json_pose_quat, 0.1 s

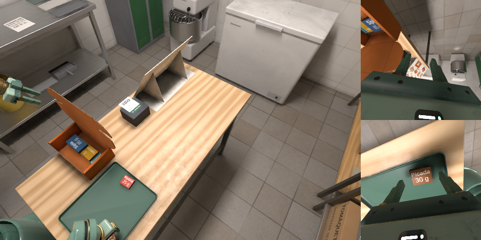R 507 -472 48, 0 0 -100, -100 -4 0, 89. L 625 228 206, 58 -23 -78, 36 93 0, 50. Base. Camera 657 -716 911, 42 41 -81, 71 -71 0
{"right": {"position": [0.507, -0.472, 0.048], "rotation": [0.003, -0.721, 0.693, 0.000], "gripper": 0.089}, "left": {"position": [0.625, 0.228, 0.206], "rotation": [0.326, 0.175, 0.927, -0.062], "gripper": 0.050}, "base": [0.000, 0.000, 0.000]}

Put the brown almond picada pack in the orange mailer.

{"right": {"position": [0.507, -0.471, 0.044]}}
